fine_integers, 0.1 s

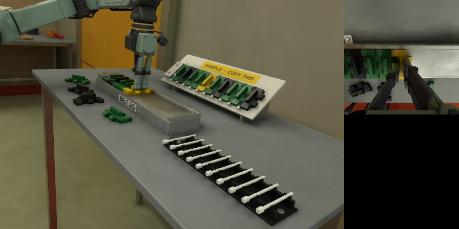R 608 -309 72, 0 0 -100, -1 -100 0, 9. Base. Camera 190 -1006 269, 59 73 -34, 80 -59 11
60780,-30878,7164,31405,-126,31,929,0,0,0

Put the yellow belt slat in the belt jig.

60781,-30879,6864,31402,-129,41,569,3,-12,-1
